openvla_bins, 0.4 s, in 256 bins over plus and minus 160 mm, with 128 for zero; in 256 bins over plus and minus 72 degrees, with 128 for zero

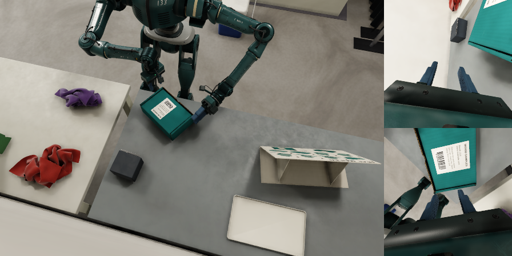R -184 -218 1318, 1 45 90, -70 65 -32, 47. L 15 -41 1250, -70 71 -8, 16 27 95, 50. Base. Camera 1289, -1 -42 -91

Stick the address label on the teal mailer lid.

93 86 127 128 128 128 115 128 128 128 128 128 128 116 128 128 128
